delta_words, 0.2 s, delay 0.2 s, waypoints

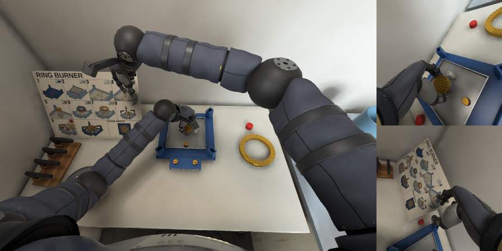R -208 388 428, 0 100 1, -68 0 73, 36, tips 15 22 124, 23 74 125, 6 73 125, -10 40 66, -21 39 59. L -6 595 423, 0 100 0, -53 0 -85, 47, tips 15 -14 124, 24 -77 125, 6 -77 125, -10 -42 56, -22 -42 51. Base. Head 6 54. Camera 672, 0 81 58, 100 0 0

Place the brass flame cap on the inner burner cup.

R right 0 tipaway 0 open 8t499495501i500503500m500502501r500500499l500500500 L down 1 near 1 open 7t500504500i500495500m500495500r500501501l500500500 B500500500 E496500
